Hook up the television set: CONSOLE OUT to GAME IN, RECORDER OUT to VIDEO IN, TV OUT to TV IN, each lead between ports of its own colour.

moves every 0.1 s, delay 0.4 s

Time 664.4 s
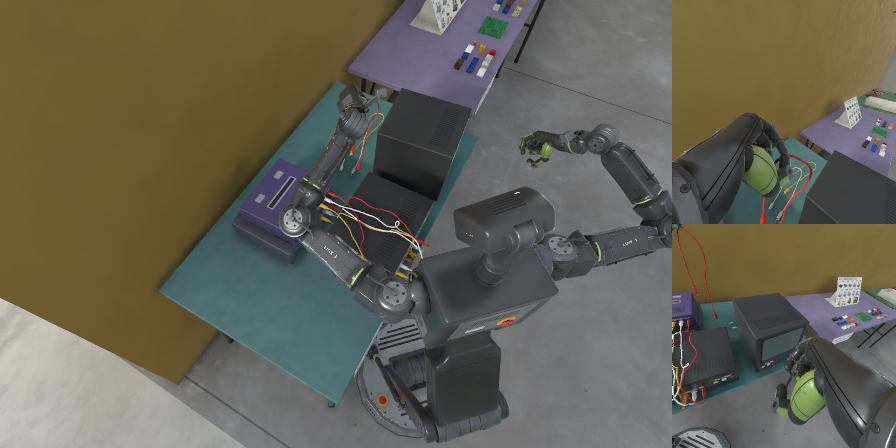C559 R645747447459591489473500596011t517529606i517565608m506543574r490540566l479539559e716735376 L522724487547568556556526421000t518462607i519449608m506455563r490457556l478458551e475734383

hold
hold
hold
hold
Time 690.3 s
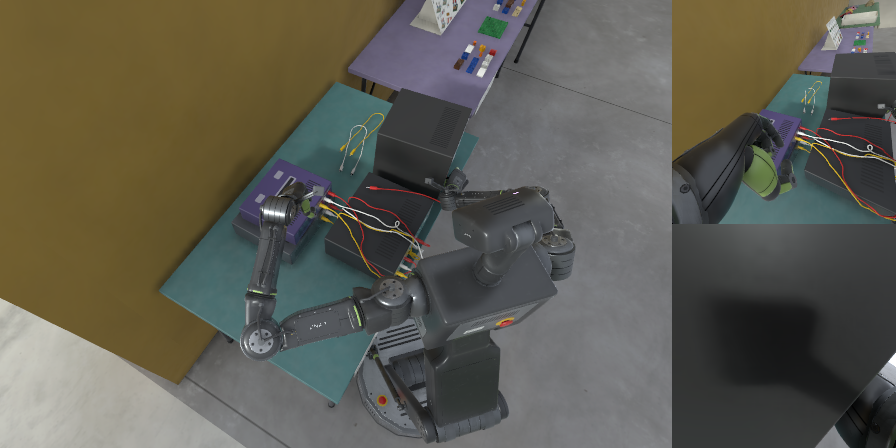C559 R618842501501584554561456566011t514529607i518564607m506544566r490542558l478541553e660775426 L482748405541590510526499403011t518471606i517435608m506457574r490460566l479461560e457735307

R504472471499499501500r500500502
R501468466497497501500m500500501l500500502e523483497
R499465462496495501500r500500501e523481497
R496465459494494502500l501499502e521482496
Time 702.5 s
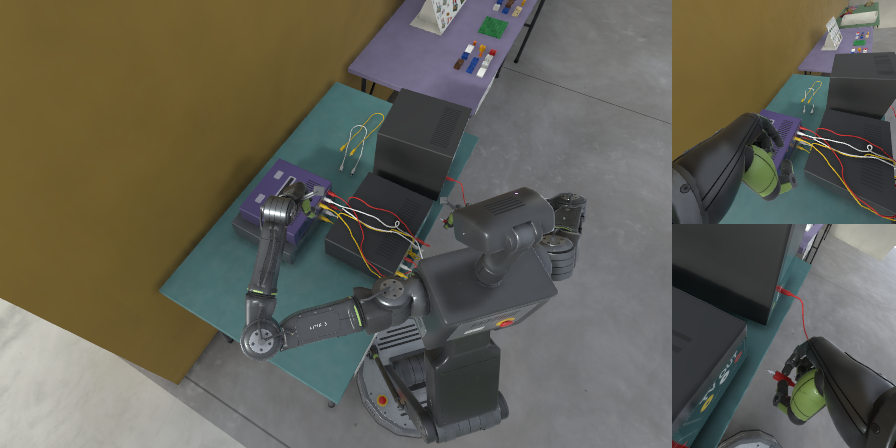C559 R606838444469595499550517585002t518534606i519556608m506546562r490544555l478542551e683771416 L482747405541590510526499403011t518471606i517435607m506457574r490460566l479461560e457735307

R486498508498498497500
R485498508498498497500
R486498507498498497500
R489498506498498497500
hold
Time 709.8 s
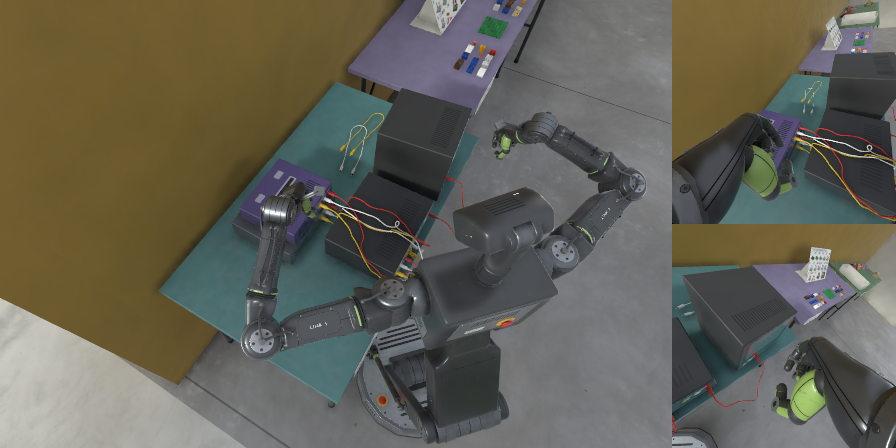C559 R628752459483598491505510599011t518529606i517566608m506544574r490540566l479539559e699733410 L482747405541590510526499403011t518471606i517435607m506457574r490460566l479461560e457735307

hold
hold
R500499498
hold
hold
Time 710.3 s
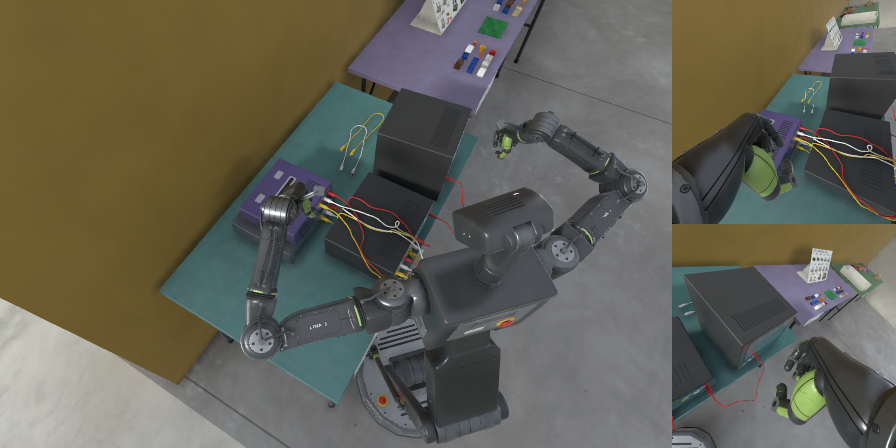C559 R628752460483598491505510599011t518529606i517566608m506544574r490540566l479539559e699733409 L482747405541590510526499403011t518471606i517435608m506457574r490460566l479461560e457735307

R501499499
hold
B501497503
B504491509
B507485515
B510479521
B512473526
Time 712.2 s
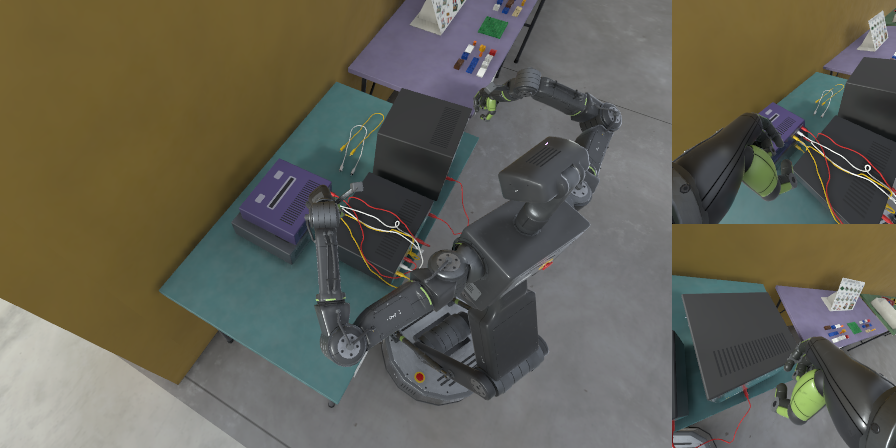C559 R621752502487598487473509596011t518529606i517566608m506544574r490540566l479539559e704733478 L500747405536590523555500416011t518471606i517435607m506457574r490460566l479461560e507735304

B532437564
B531438563
B531439562
B530440560
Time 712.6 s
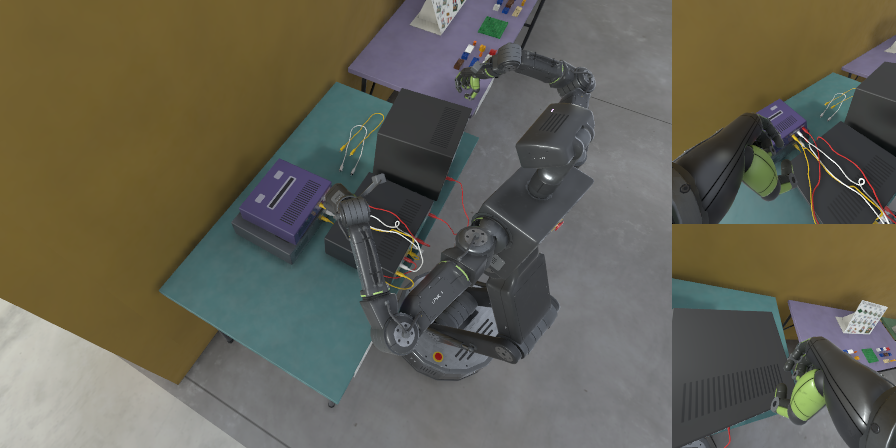C559 R609752530490598484453509588011t518529606i517566608m506544574r490540566l479539559e693733529 L512747408530590530572500431011t518471606i517435607m506457574r490460566l479461560e544735313

B528443557
B526446554
B524450550
B522455545
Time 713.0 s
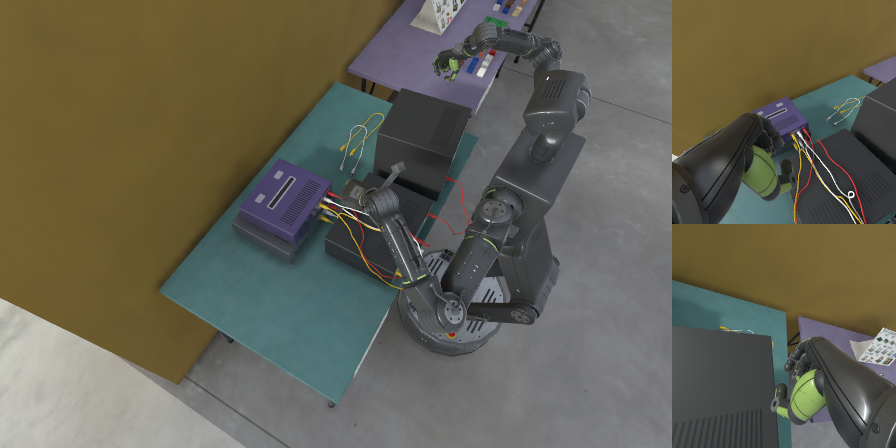C559 R595752549493598482439510578011t518529606i517566608m506544574r490540566l479539559e681733558 L520747413524591535583500444011t518471606i517435607m506457574r490460566l479461560e564735322

B519460540
B517464536
B514469531
B511475525
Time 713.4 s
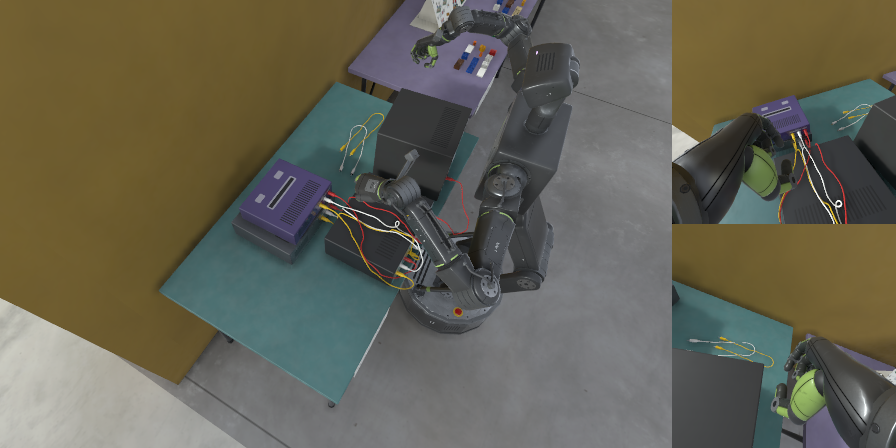C559 R578753566496598481426510567011t518529606i517566608m506544574r490540566l479539559e662733589 L527747419518591538591499458011t518471606i517435607m506457574r490460566l479461560e586735337

B508481519
B506487513
B503493507
hold
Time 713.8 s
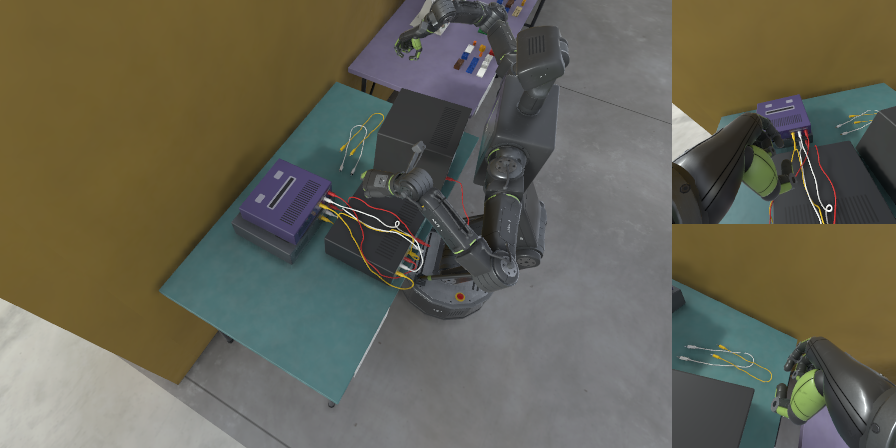C559 R565753575498598481419510558011t518529606i517566608m506544574r490540566l479539559e646733607 L531747423514591540595499469011t518471606i517435608m506457574r490460566l479461560e599735348

R501499498
hold
hold
hold
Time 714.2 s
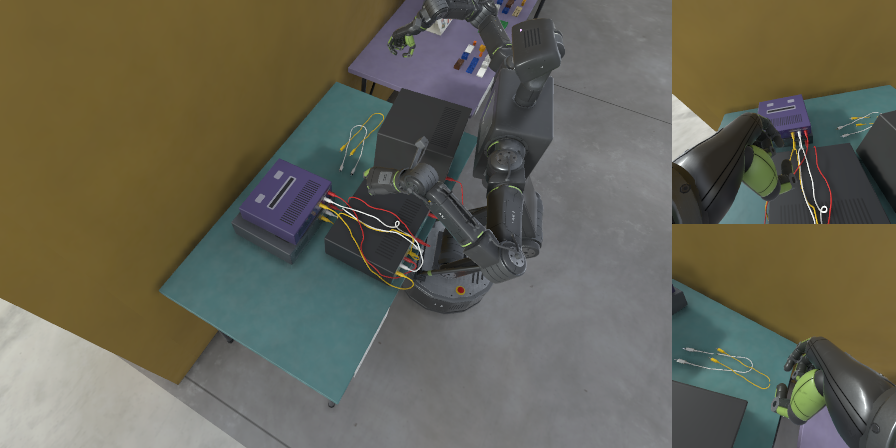C559 R560752578499598481417510555011t518529606i517566608m506544574r490540566l479539559e640733614 L533747425512591541596499473011t518471606i517435608m506457574r490460566l479461560e604735353

R502500508500497500500
R504501515500493501500
R506504521500490502500
R507507525500488502500
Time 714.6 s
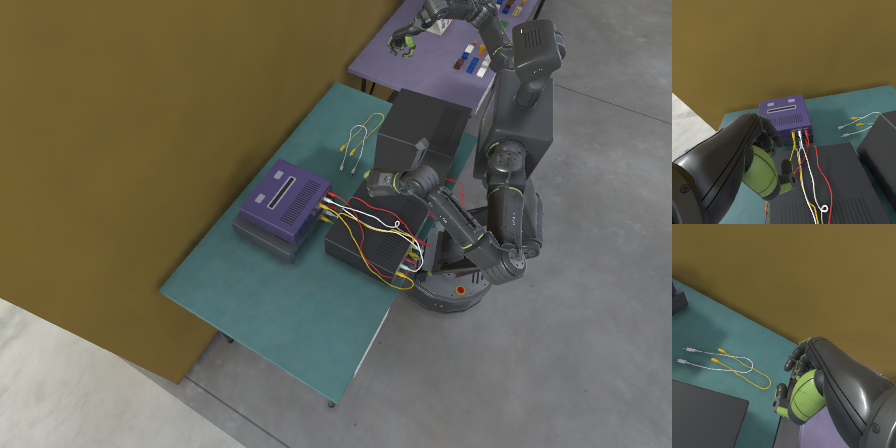C559 R560752577499598481417509555011t518529606i517566608m506544574r490540566l479539559e640733613 L533747424512590541596500473011t518471606i517435607m506457574r490460566l479461560e604735353

R506511526500487501500
R505516525500487501500
R505524524500487502500
R505530523500488502500
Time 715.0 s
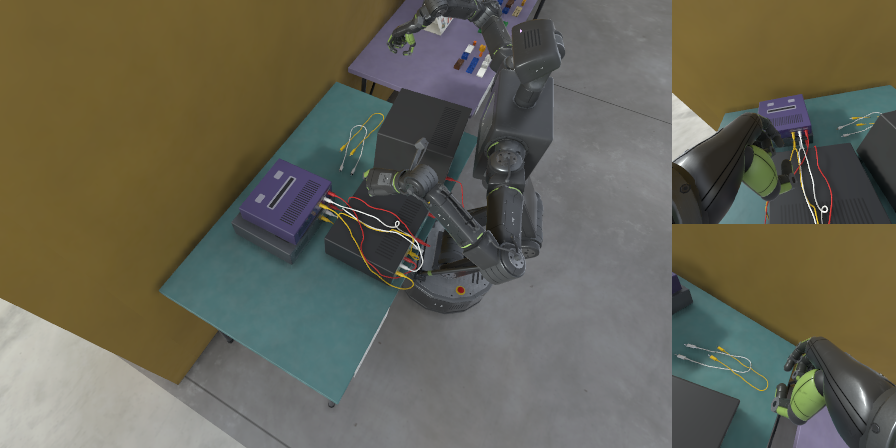C559 R562754584500598481411508545011t518529606i517566608m506544574r490540566l479539559e649735615 L533747424512590541596499473011t518471606i517435608m506457574r490460566l479461560e604735353

R505537520500489501500
R504543517500490501500
R503547513500492501500
R503548509500493501500
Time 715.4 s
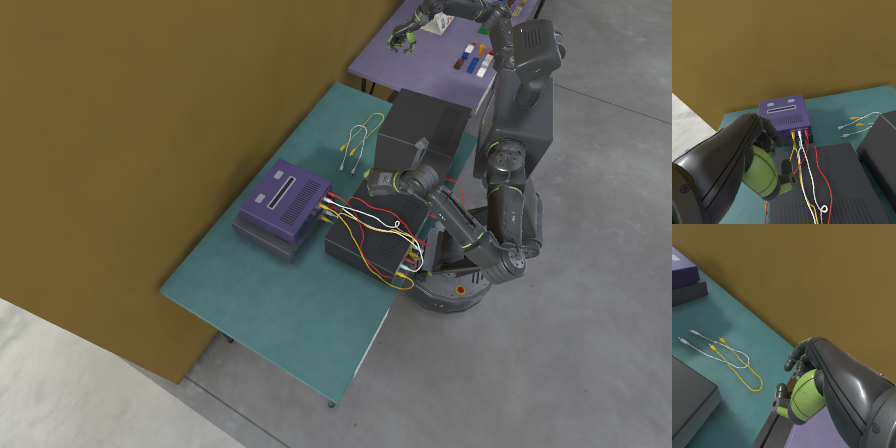C559 R564761594501598482404507528011t518529606i517566608m506544574r490540566l479539559e656738615 L533747425512590541596499473011t518471606i517435607m506457574r490460566l479461560e604735353

R502548507500494501500
R501548506500495501500
R499548504500496501500
R498548503500496501500
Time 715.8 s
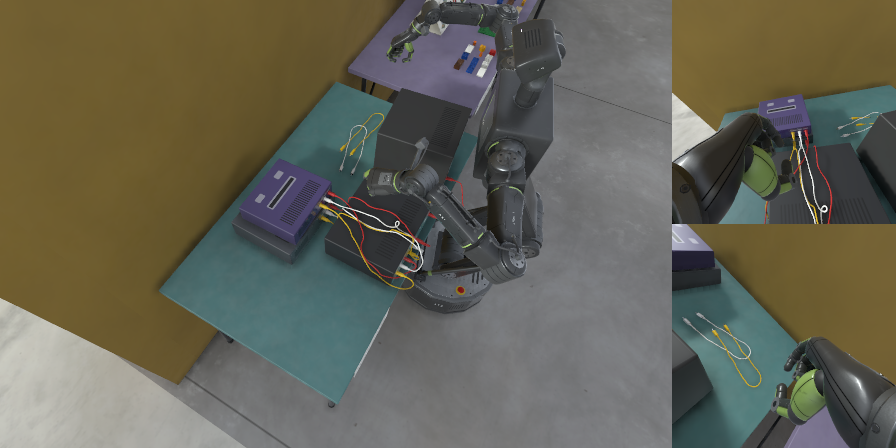C559 R565782602503598482401506512011t518529606i517566608m506544574r490540566l479539559e663740614 L533747425512591541596499473011t518471606i517435608m506457574r490460566l479461560e604735353

R497549502500496501500
R496548501500497501500e485511500
R494549500500497500500e481513499
R493547500501497501500e479517498
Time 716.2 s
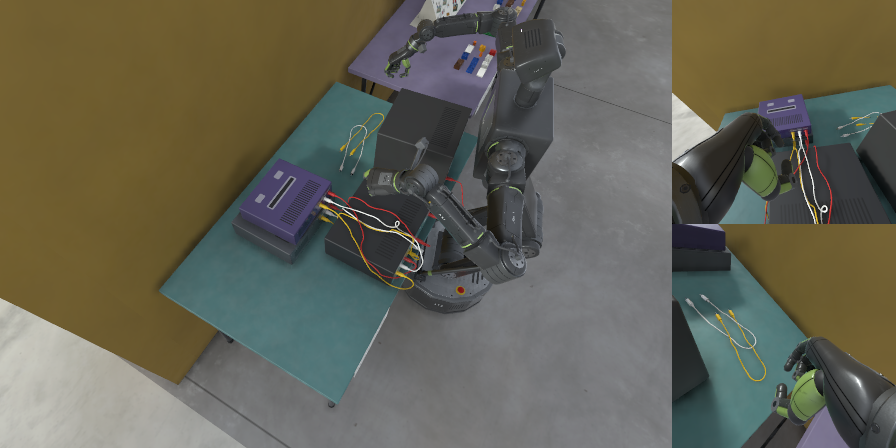C559 R565804605504598482400505505011t518529606i517566608m506544574r490540566l479539559e661744614 L533747425512591541596499473011t518471606i517435607m506457574r490460566l479461560e604735353

R493545498501498501500e480519497
R493540497e481519496
R494532497500499500500e482515496
R495524498e485512496
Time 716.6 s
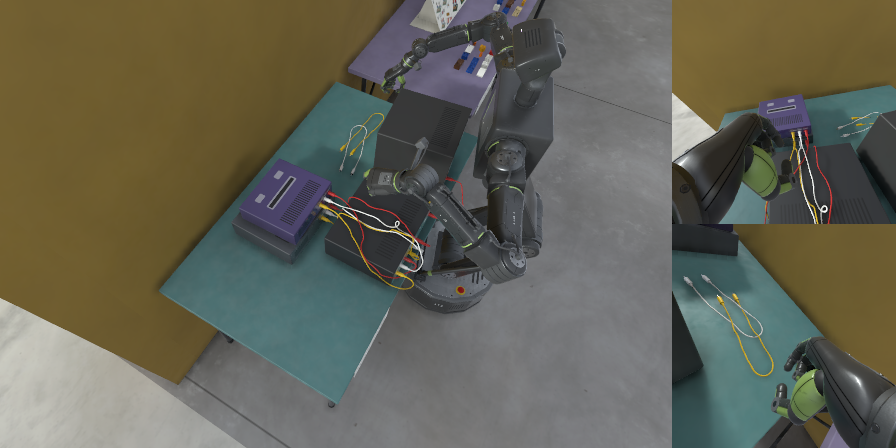C559 R562826606504598482400504499011t518529606i517566608m506544574r490540566l479539559e653750614 L533747425512591541596499473011t518471606i517435607m506457574r490460566l479461560e604735353

R497513499e493508497
hold
hold
hold
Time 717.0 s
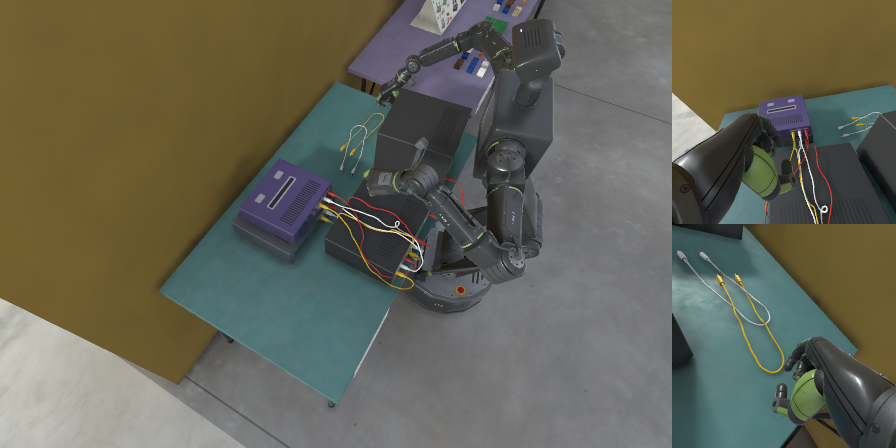C559 R559843605504598482400504497011t518529606i517566608m506544574r490540566l479539559e645757612 L533747425512591541596499473011t518471606i517435607m506457574r490460566l479461560e604735353

hold
hold
hold
hold
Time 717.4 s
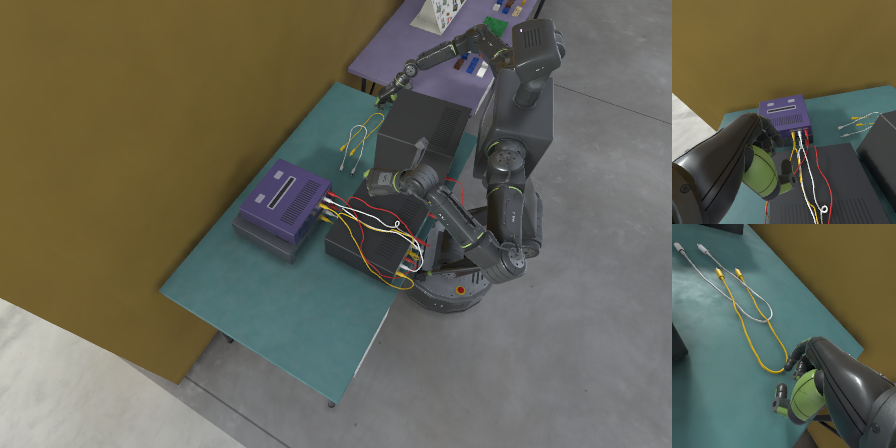C559 R558845605504598482400504497011t518529606i517566608m506544574r490540566l479539559e644758612 L533747425512591541596499473011t518471606i517435607m506457574r490460566l479461560e604735353

R500498500
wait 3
R499500495
R497502489500499501500
R495503486
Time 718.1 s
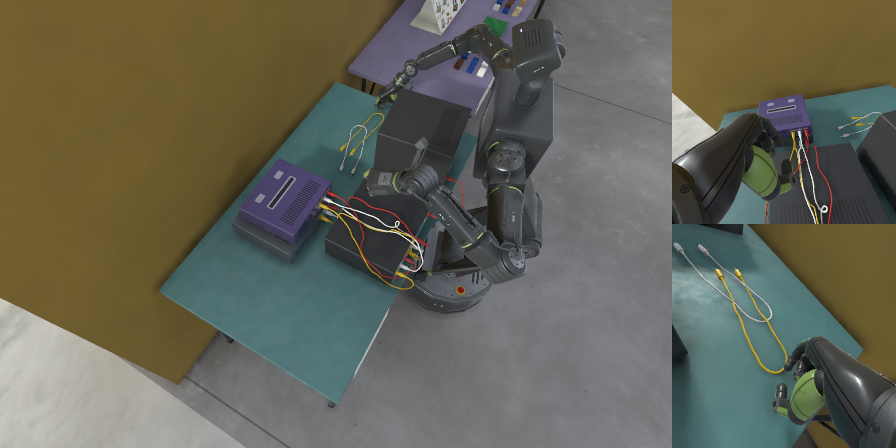C559 R558845605504598482400504497011t518529606i517566608m506544574r490540566l479539559e644758612 L533747425512591541596499473011t518471606i517435608m506457574r490460566l479461560e604735353

R495505486
R496508490501500500500
R499510495
R500509498
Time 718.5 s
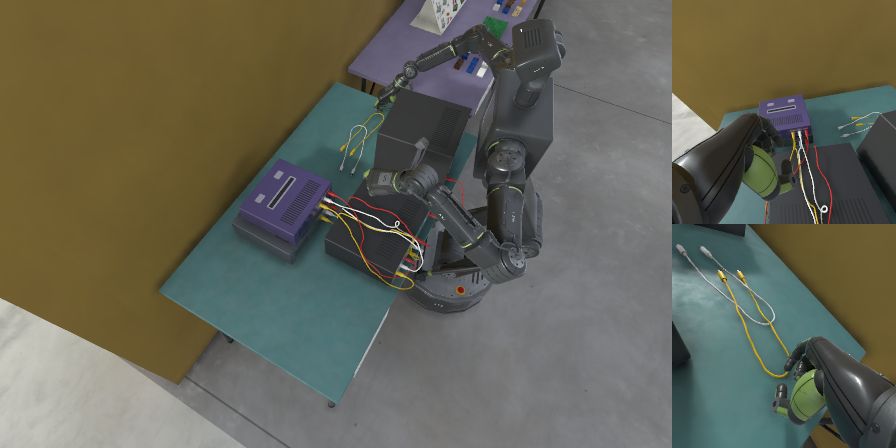C559 R556846601504598482400503496011t518529606i517566608m506544574r490540566l479539559e643759611 L533747425512591541596499473011t518471606i517435607m506457574r490460566l479461560e604735353

R501508499
R501506500
R500503501
R501502500
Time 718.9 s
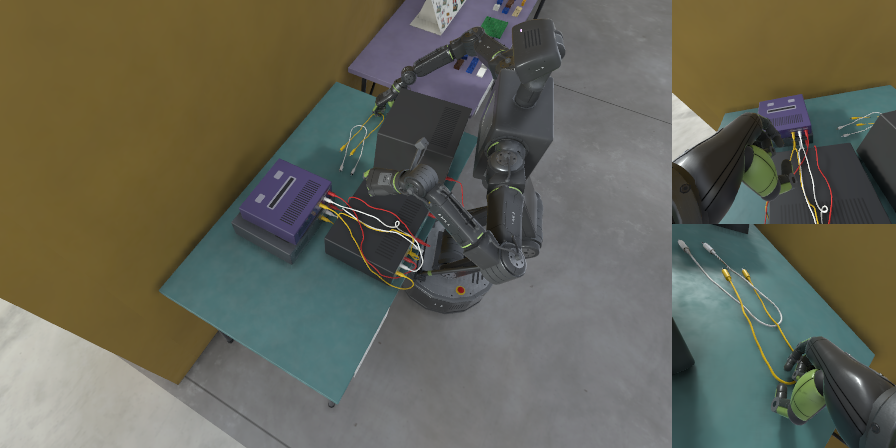C559 R555850598504599483400503496011t518529606i517566608m506544574r490540566l479539559e640761610 L533747425512591541596499473011t518471606i517435608m506457574r490460566l479461560e604735353

Ri500501500
hold
hold
Rt500505500i500496501
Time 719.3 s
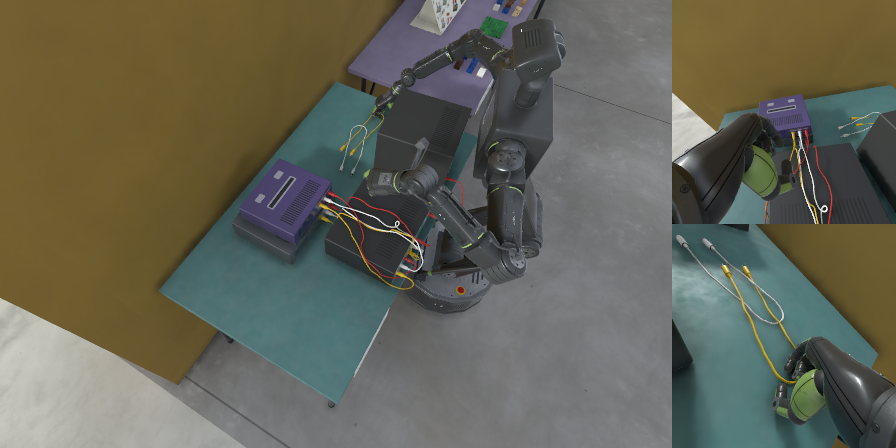C559 R555852598503599483400503497010t518529606i518564607m507544574r490540566l479539559e640762610 L533747424512590541596499473011t518471606i517435608m506457574r490460566l479461560e604735353

hold
Ri500496501
Rt500502500i500496501
Ri500496500
Rt500497500i500496500
Rt500496500i500496500
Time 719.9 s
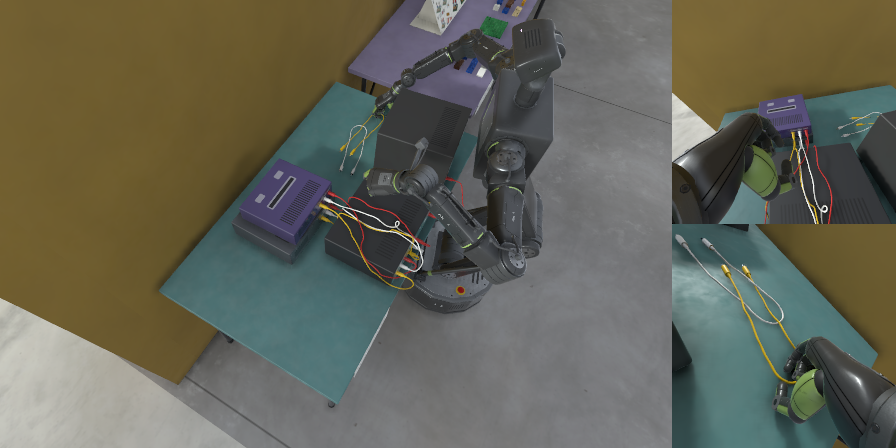C559 R554852598503599483400503497004t518533606i518561607m507544574r490540566l479539559e640762610 L533747424512590541596499473011t518471606i517435607m506457574r490460566l479461560e604735353

Ri500496501
Ri500496501
Ri500496500
Rt501507497i501495497m500500499r500500499l500500499
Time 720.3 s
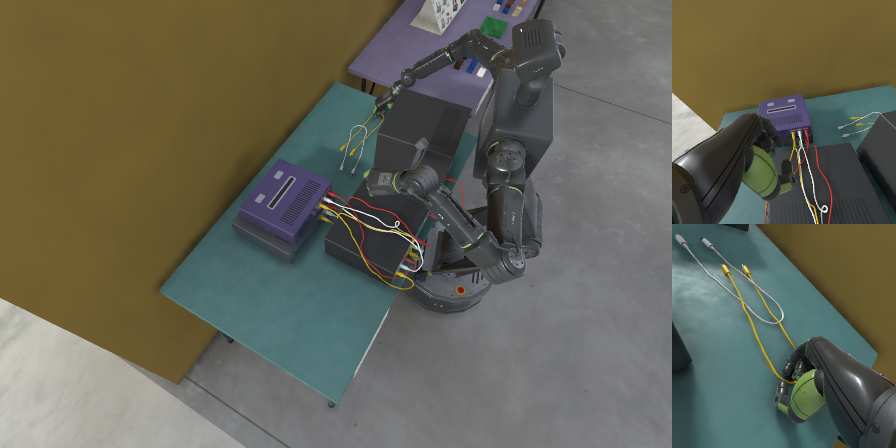C559 R554852598503599483400503497001t518534606i519557607m507544574r490540566l479539559e640762610 L533747425512590541596499473011t518471606i517435607m506457574r490460566l479461560e604735353

Rt501515494i502490493m500500497r500500497l500500498
Rt502519490i503486490l500500497
R501500500t502517491m500500497r500500497
Rt502517491i503486491m500500497r500500497l501501498
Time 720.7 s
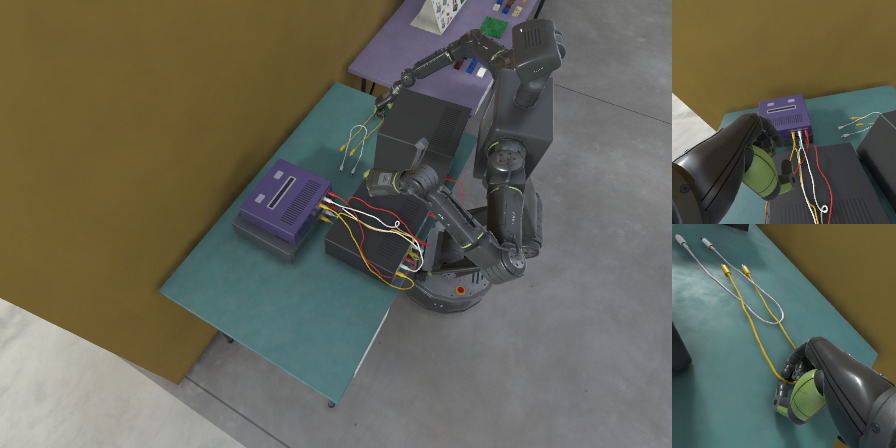C559 R554852598503599483400503497002t517531606i519552607m507544574r490540566l479539559e640763610 L533747425512590541596499473011t518471606i517435607m506457574r490460566l479461560e604735353

Rt502517490m500500497r500500497l501501498
Rt502518490i503485490m500500497r500500497l501501498
Ri503484489m500500497r500500497l500500498
Rm500500497l500500498
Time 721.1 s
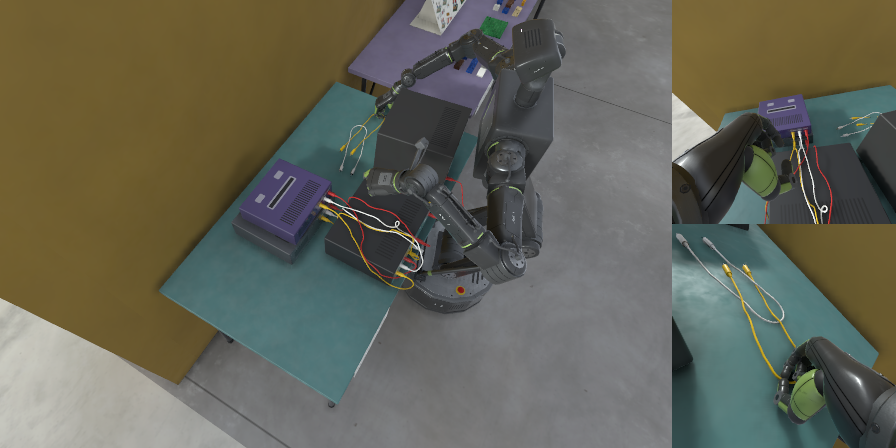C559 R555852598504599483400503497000t518537605i520550606m507544571r490540563l479539556e640763610 L533747425512590541596499473011t518471606i517435607m506457574r490460566l479461560e604735353

R501502500t503519489i504484488m500500497r500501497l500500498
Rm500500497l500501498
Rm500501498
R501498500m500501498r499501499
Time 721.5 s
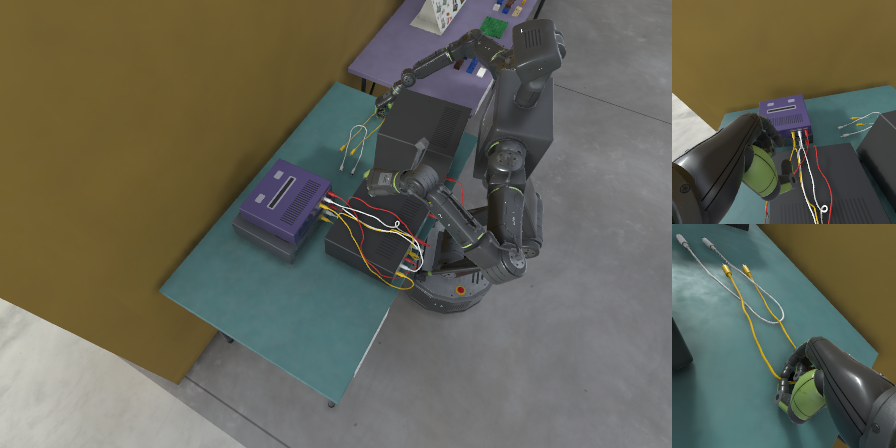C559 R555852598504599483400503497000t518537606i520549607m507544567r490540560l479540554e640762610 L533747424512590541596499473011t518471606i517435607m506457574r490460566l479461560e604735353

R500491499l500501499
R498482498t503520488i504484487r499502499
R496475498500501501500t502516491i503486490
R495469497t501512494i502490493m500501499r500501499
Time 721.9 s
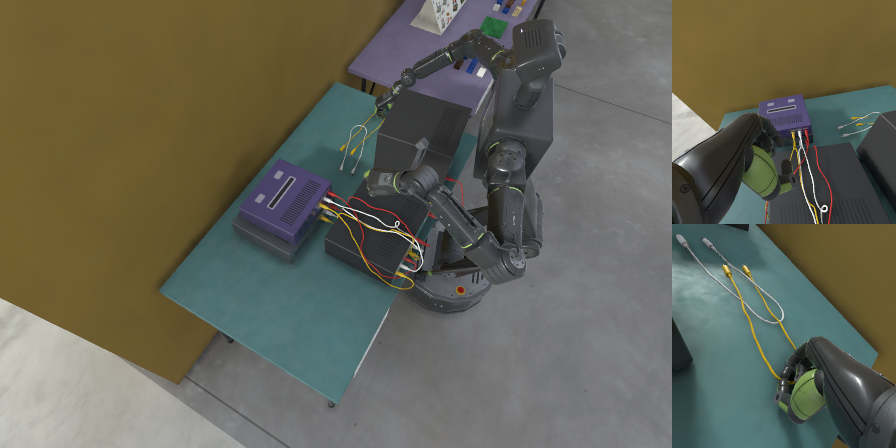C559 R555852598504599483400503497000t518537606i520549607m507544564r490541557l479541551e640762610 L533747424512590541596499473011t518471606i517435607m506457574r490460566l479461560e604735353

R492461495500501502500t501510494i502491493r500501499
R489457493499501502500i502491493
R486458490499501501500m500500501e499484503
R484460487499502501500
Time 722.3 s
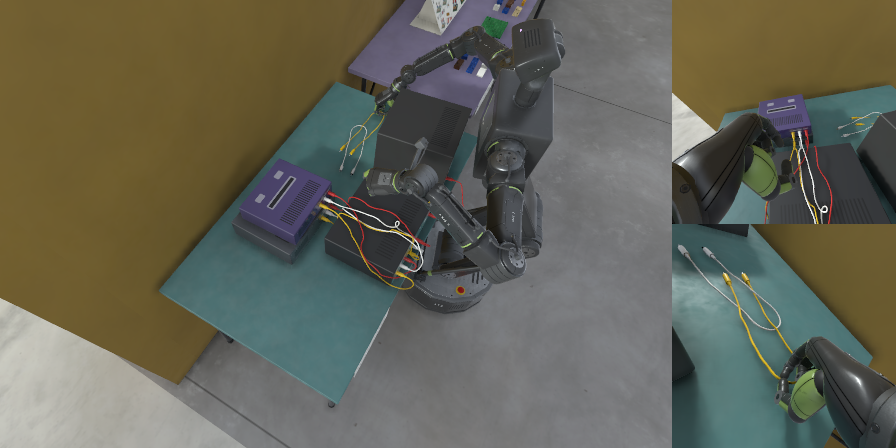C559 R553844597503599483400503497000t517537607i519549608m507545563r490543556l478542550e642758612 L533747425512591541596499473011t518471606i517435607m506457574r490460566l479461560e604735353

R483461484499501502500
R482463482498501502500
R480465481498501502500
R479465480498501502500
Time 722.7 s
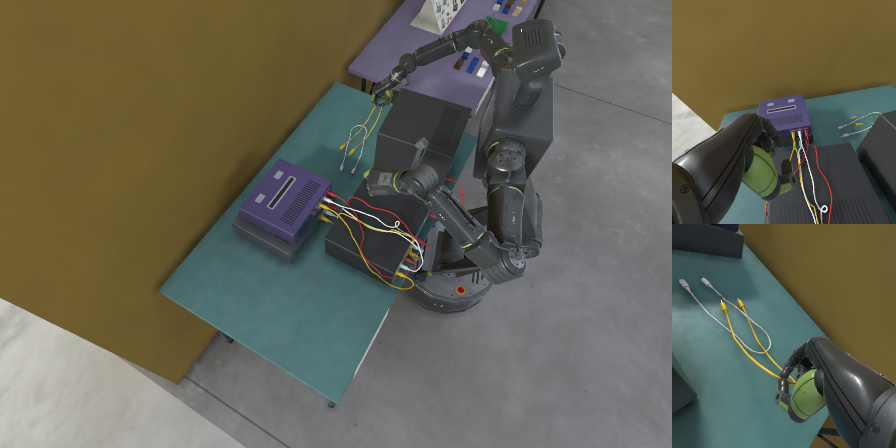C559 R548826594500598483400500499000t517537607i519550608m507546562r490543555l478542550e641752613 L533747425512591541596499473011t518471606i517435607m506457574r490460566l479461560e604735353

R479466479498501502500
R478467479498501503500
R478469479498501503500
R477468479498501503500e476492493
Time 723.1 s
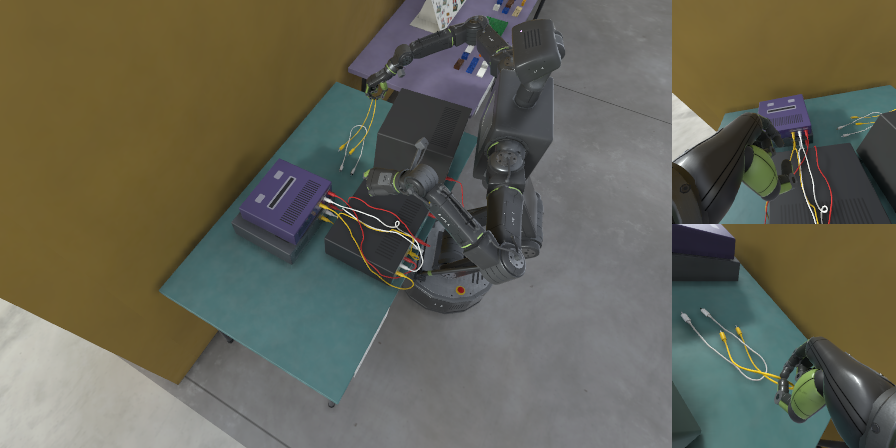C559 R539810586497598480400497501000t517537607i519550608m507546563r490543555l478542550e636749612 L533747425512591541596499473011t518471606i517435607m506457574r490460566l479461560e604735353

R476468480497501503500e475490492
R475468480497501503500
R476469481497501503500
R475469482497501503500
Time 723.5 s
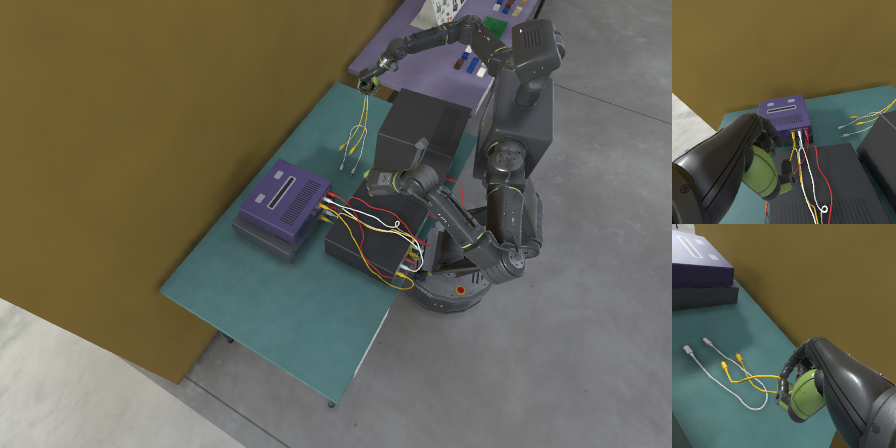C559 R529796577493597477400493503000t517537607i519550608m507546563r490543555l478542550e627747610 L533747425512591541596499473011t518471606i517435607m506457574r490460566l479461560e604735353

R474469483497502504500
R475470483497502504500
R476471485497501504500
R479476488498501504500
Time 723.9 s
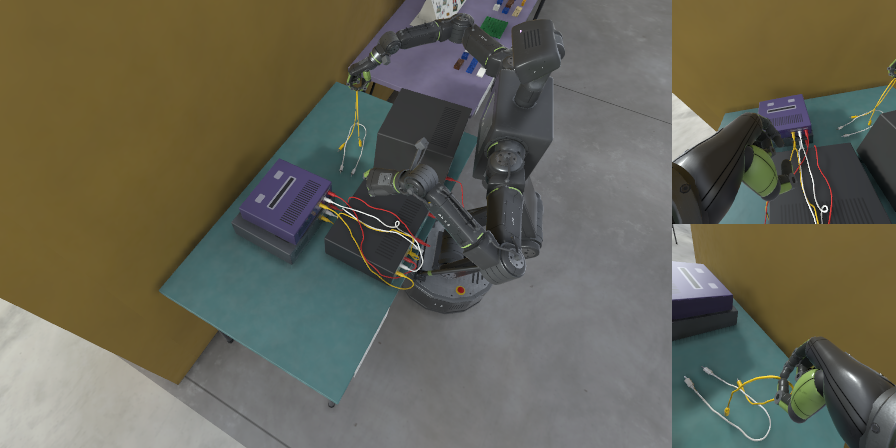C559 R518784569489596474401490504000t517537607i519550608m507546563r490543555l478542550e620744607 L533747424512591541596499473011t518471606i517435607m506457574r490460566l479461560e604735353

R484480491498501503500
R490487494498501502500
R497494498
hold
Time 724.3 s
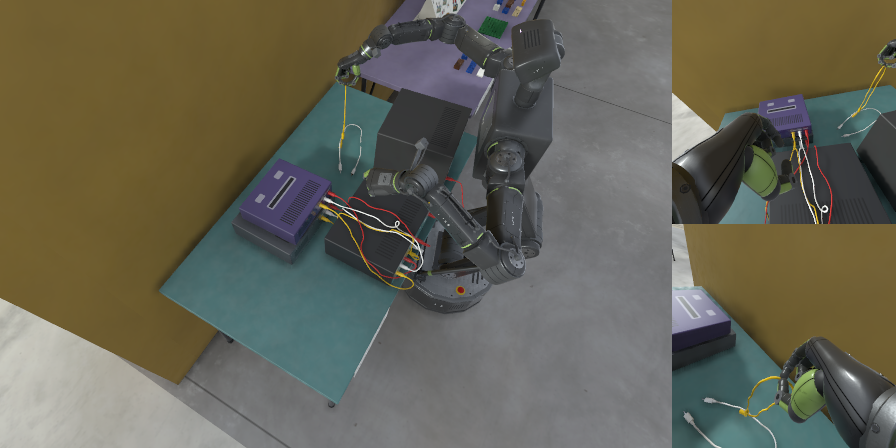C559 R505770561483594469401485507000t517537607i519550608m507546563r490543555l478542550e607740600 L533747424512590541596499473011t518471606i517435607m506457574r490460566l479461560e604735353

hold
hold
hold
hold
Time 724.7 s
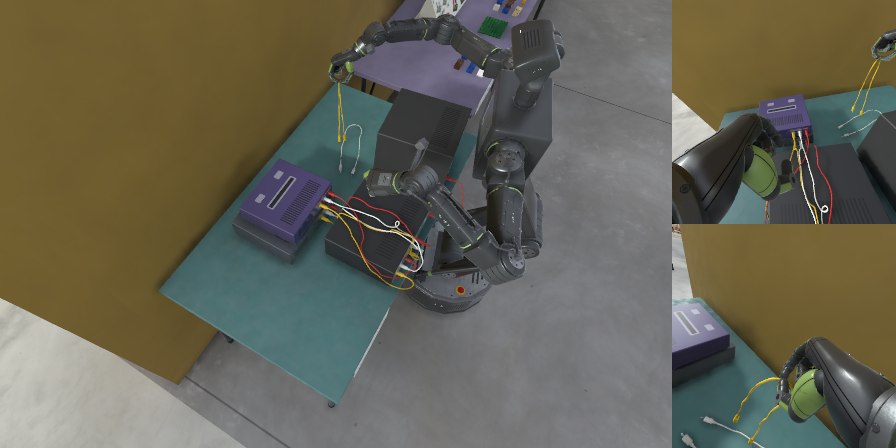C559 R501766558481593467402483508000t517537607i519550608m507546563r490543555l478542550e605739599 L533747424512590541596499473011t518471606i517435607m506457574r490460566l479461560e604735353

R502500501
hold
hold
hold
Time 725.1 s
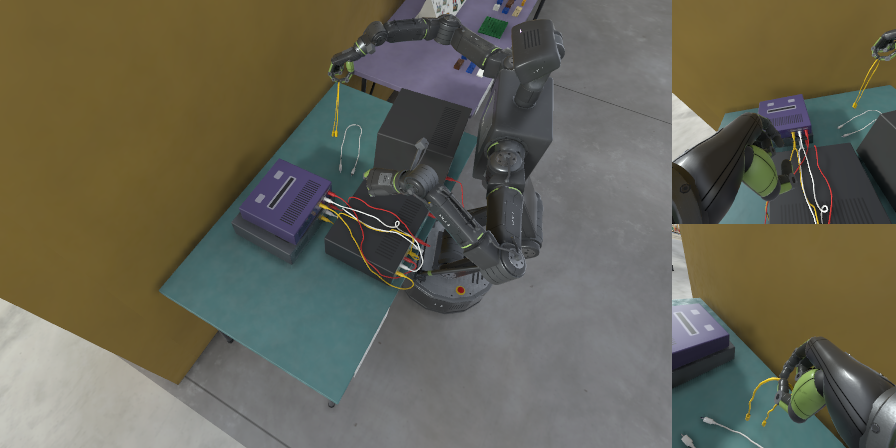C559 R501766558481593467402482508000t517537607i519550608m507546563r490543555l478542550e605739599 L533747424512590541596499473011t518471606i517435607m506457574r490460566l479461560e604735353

hold
hold
hold
hold
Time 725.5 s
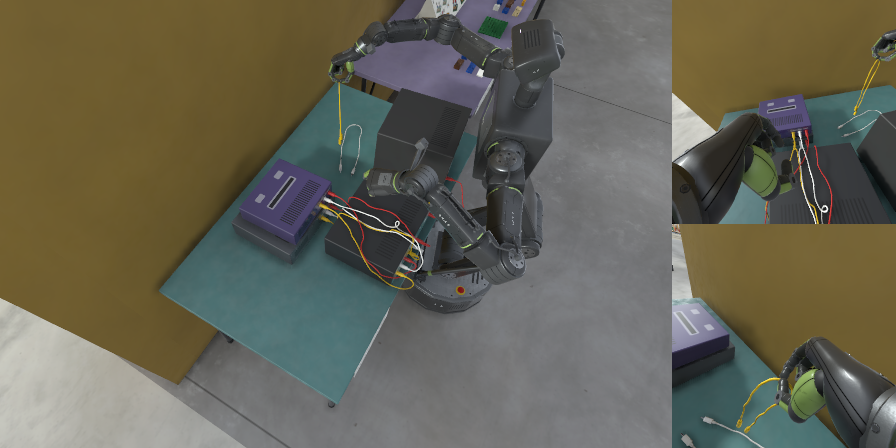C559 R501766559481593467402482508000t517537607i519550608m507546563r490543555l478542550e605739599 L533747424512590541596499473011t518471606i517435608m506457574r490460566l479461560e604735353

hold
hold
hold
hold
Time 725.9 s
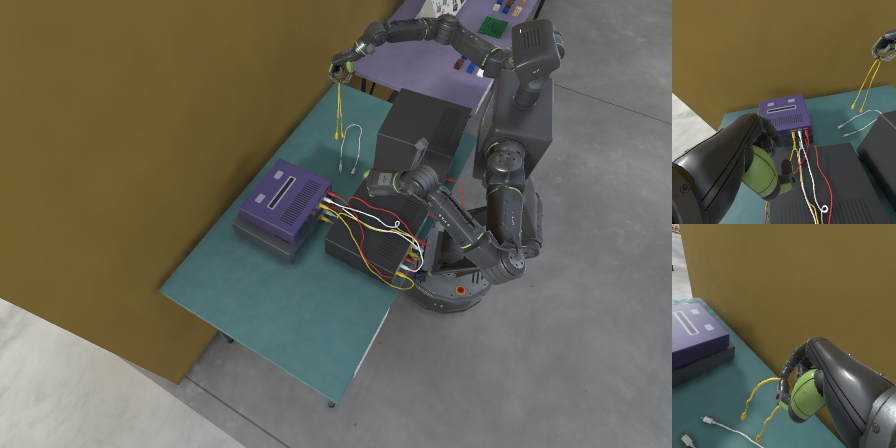C559 R501766559481593467402482508000t517537607i519550608m507546563r490543555l478542550e605739599 L533747424512590541596499473011t518471606i517435607m506457574r490460566l479461560e604735353

hold
hold
hold
hold
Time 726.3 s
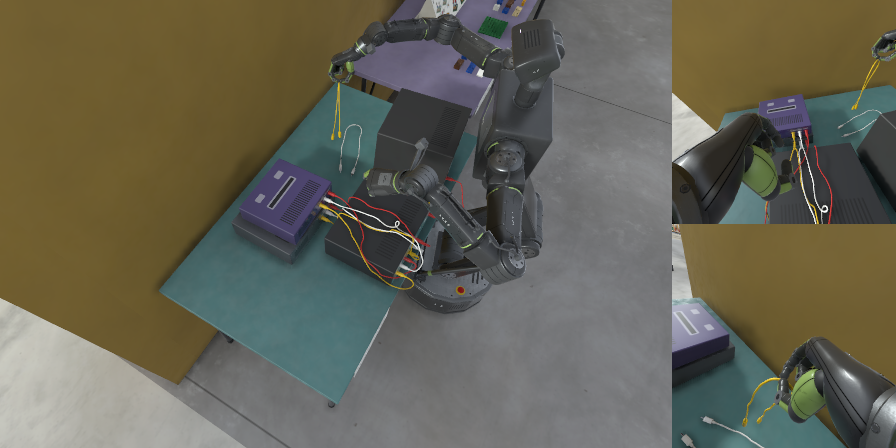C559 R501766559481593467402482508000t517537607i519550608m507546563r490543555l478542550e605739599 L533747424512590541596499473011t518471606i517435607m506457574r490460566l479461560e604735353

hold
hold
hold
hold
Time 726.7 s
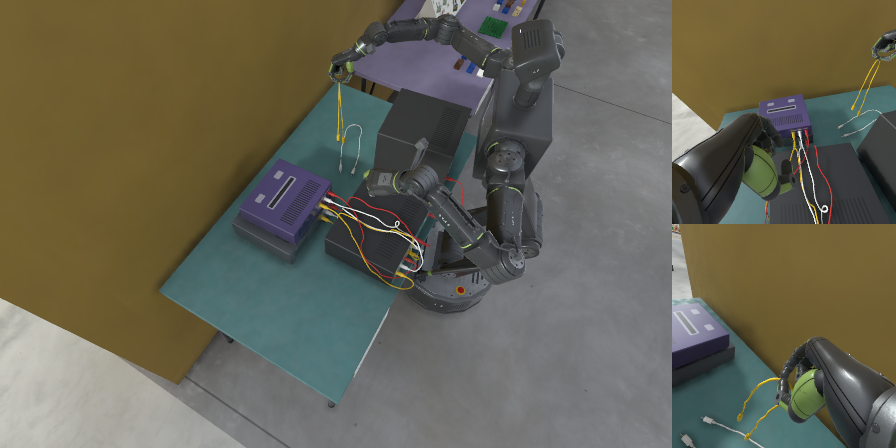C559 R501766558481593467402482508000t517537607i519550608m507546563r490543555l478542550e605739599 L533747424512590541596499473011t518471606i517435607m506457574r490460566l479461560e604735353

hold
hold
hold
hold
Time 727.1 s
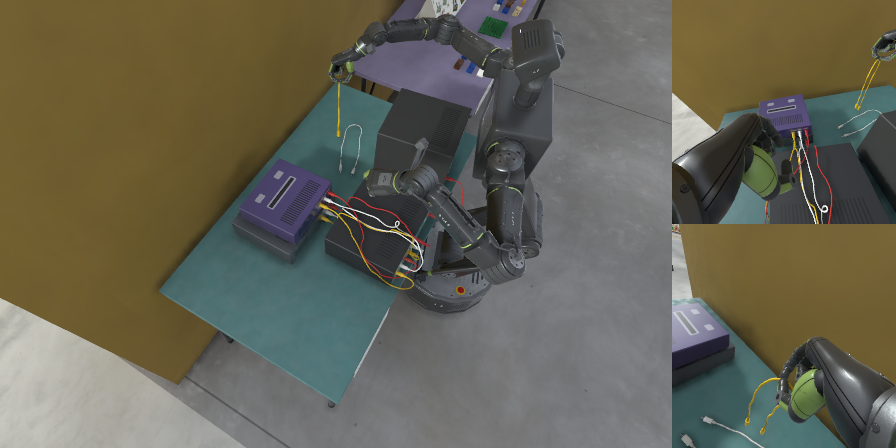C559 R501766558481593467402482508000t517537607i519550608m507546563r490543555l478542550e605739599 L533747424512590541596499473011t518471606i517435607m506457574r490460566l479461560e604735353

hold
hold
hold
R492502506500500501500
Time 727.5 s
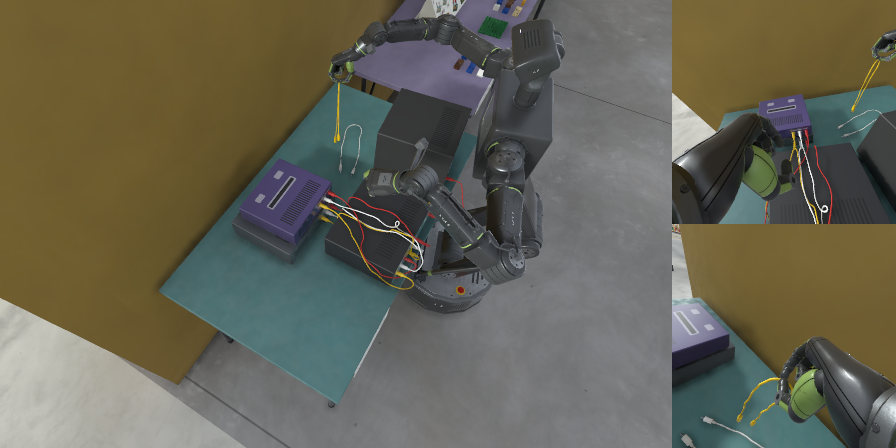C559 R501766558481593467402482508000t517537607i519550608m507546563r490543555l478542550e605739599 L533747424512590541596499473011t518471606i517435607m506457574r490460566l479461560e604735353

R482506511501500503500e490503492
R476512517501501504500e488505490
R476518523501501504500t502513493i503489492
R485523528501501503500t502514492i503488491
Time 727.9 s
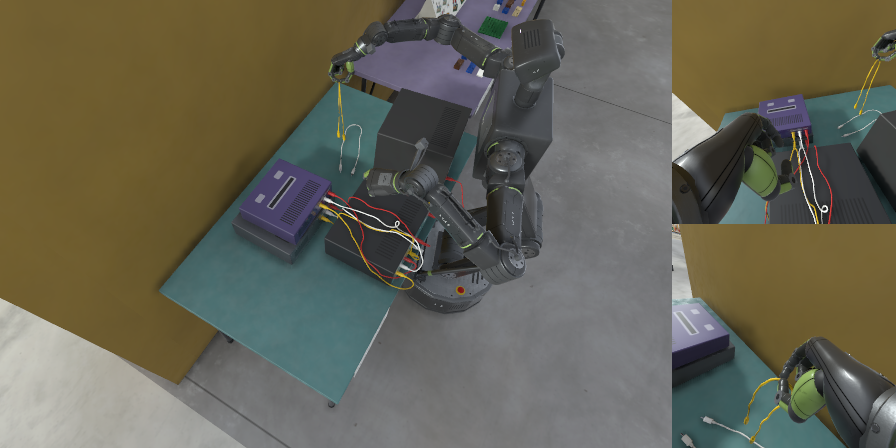C559 R501766559480593468402482508000t517537607i519550608m507546563r490543555l478542550e604740598 L533747424512590541596499473011t518471606i517435607m506457574r490460566l479461560e604735353

R495526531502501502500t502516490i503486489
R505528532502501501500t503518489i504485488
R512528530502501500500t503519487i504483486
R517528528502500499500t503518488i504484487
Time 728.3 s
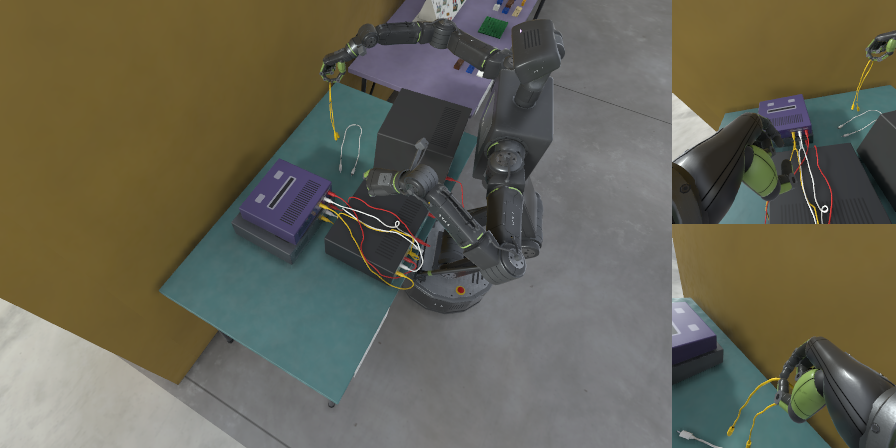C559 R490773567476592469403478509000t517537607i519550608m507546563r490543555l478542550e600744594 L532748424512590541596499473011t518471606i517435607m506457574r490460566l479461560e604735353

R519528526502500499500t502514492i503488491m500500499
R520529525502500498500t501510494i502491493
R520529524502500497500
R520530524502500497500e513509506
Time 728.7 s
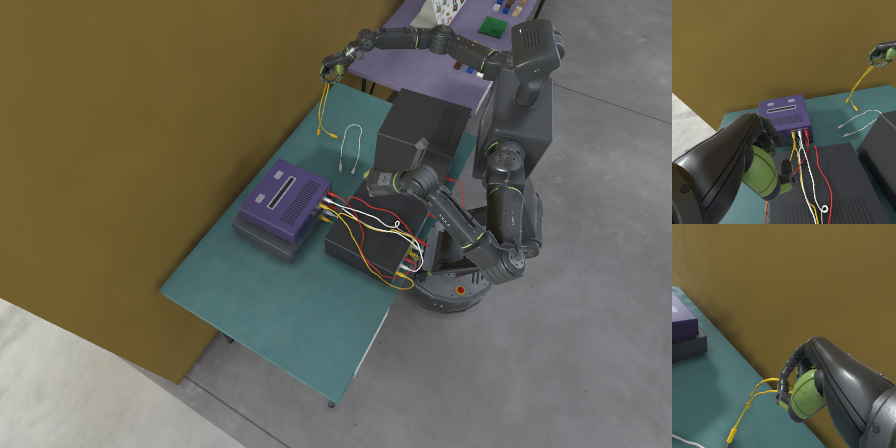C559 R492784579475593472403477509000t517537607i519550608m507546563r490543555l478542550e603749596 L533747424512590541596499473011t518471606i517435608m506457574r490460566l479461560e604735353

R521531523502500497500m500500501e513508506
R521531521501500497500
R521532520501499497500
R521531520501499497500
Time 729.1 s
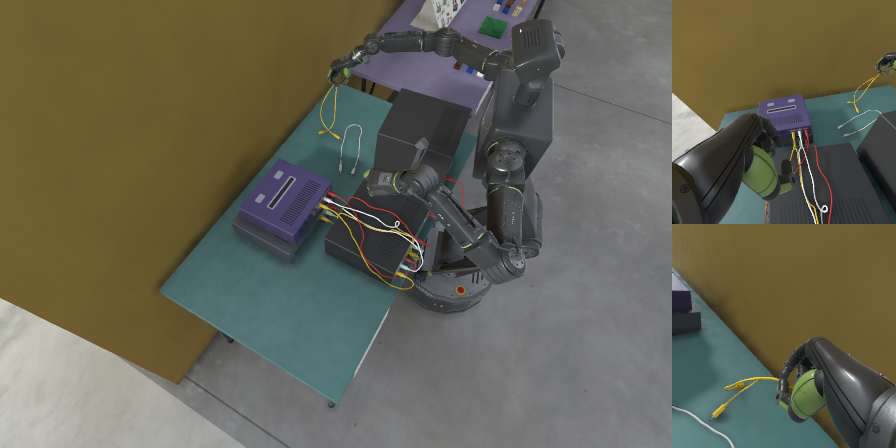C559 R501799592479594475402480508000t517537607i519550608m507546562r490543555l478542550e611755601 L533747424512590541596499473011t518471606i517435607m506457574r490460566l479461560e604735353

R521532518501499497500
R521532517502499496500
R521533517501499496500
R521534516501498496500
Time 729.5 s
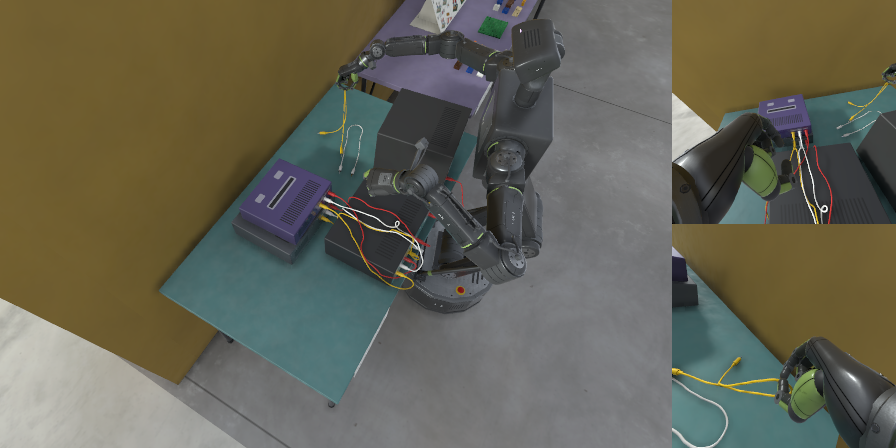C559 R509812600483596477402484507000t517537607i520550608m507546563r490543555l478542550e616759603 L533747424512590541596499473011t518471606i517435607m506457574r490460566l479461560e604735353

R520535514501498496500
R518533513501498495500
R516531511501498496500
R512526507501499497500
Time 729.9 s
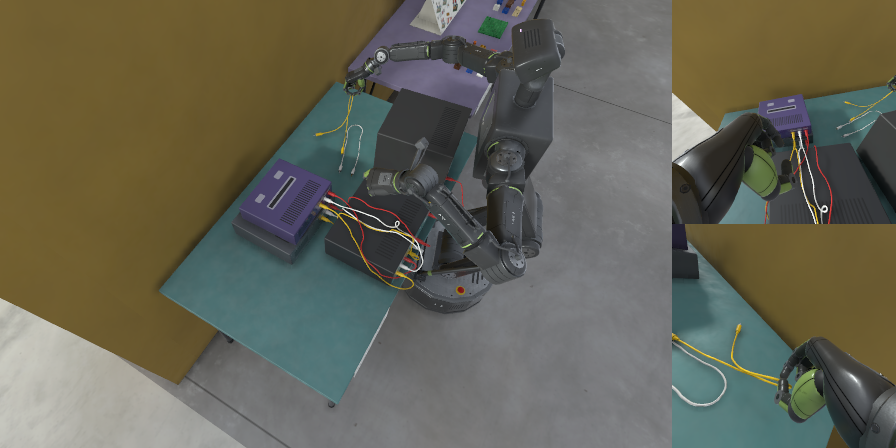C559 R518826608488597478401489506000t517537607i520550608m507546563r490543555l478542550e619765602 L533747425512590541596499473011t518471606i517435607m506457574r490460566l479461560e604735353

R510521505500499497500
R507515503500499497500
R505512502500499498500r500500501l500500501
R503506501t501506496i501497496m500499503r500499502
